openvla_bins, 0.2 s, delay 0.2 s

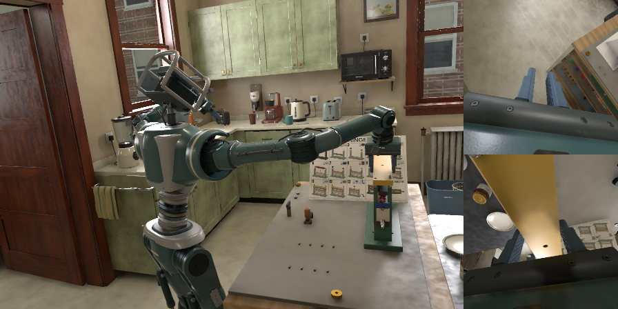R 531 50 1307, 22 82 53, -93 0 37, 60. L -72 -198 2026, 66 62 43, 41 18 -89, 20. Base. Camera 655, -10 -97 -23

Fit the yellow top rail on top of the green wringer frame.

128 127 128 128 128 128 120 128 128 128 128 128 128 46 128 128 128
